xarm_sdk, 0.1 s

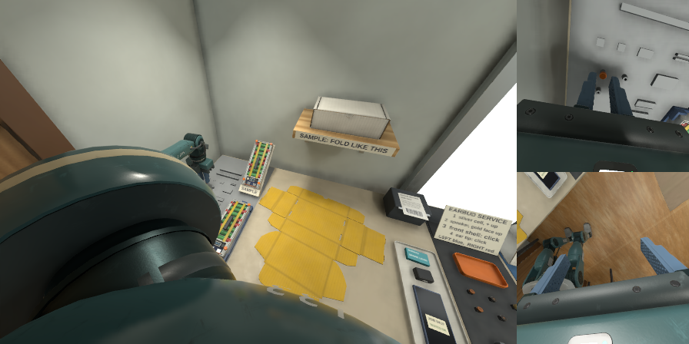R 284 -395 400, 0 0 -100, 0 -100 0, 110. L 306 670 43, 0 0 -100, 43 -90 0, 21. Base. Head 47 41. Camera 87 61 612, 51 55 -66, 73 -68 0
right.set_servo_cartesian([283.6, -394.7, 400.1, -179.9, 0.0, 0.0])
right.set_gripper_position(850)
left.set_servo_cartesian([305.6, 669.7, 43.2, -180.0, -0.2, 25.5])
left.set_gripper_position(163)
base.move(0.0, 0.0, 0.0)
head.move(46.9, 41.3)

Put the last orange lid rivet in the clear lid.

right.set_servo_cartesian([283.6, -394.6, 400.0, -180.0, 0.0, 0.0])
left.set_servo_cartesian([305.7, 669.5, 40.0, -179.9, -0.2, 25.5])
base.move(0.0, -0.2, 0.0)
